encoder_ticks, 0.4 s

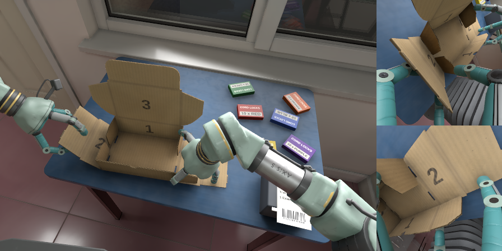R joints 73 55 -75 117 -124 91 14, 463 -199 42, 14 30 -94, -93 -30 -23, 137, tips 0 -105 133, 71 40 147, -36 23 150. L joints 87 47 -93 100 -80 62 -70, 504 105 90, 1 -67 -74, -8 -74 67, 59, tips 0 37 138, 32 -19 139, -32 -19 139. Torso joints 201. Base. Camera 194 -214 620, 58 4 -81, 10 -99 2
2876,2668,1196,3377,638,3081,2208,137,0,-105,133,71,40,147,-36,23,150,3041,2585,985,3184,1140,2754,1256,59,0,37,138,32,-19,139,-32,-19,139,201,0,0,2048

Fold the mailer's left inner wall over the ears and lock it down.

2838,2673,1205,3352,672,3042,2191,122,0,-97,138,65,39,150,-34,19,149,3118,2468,909,3243,961,2714,1515,60,0,38,139,32,-18,139,-32,-19,139,202,0,0,2048
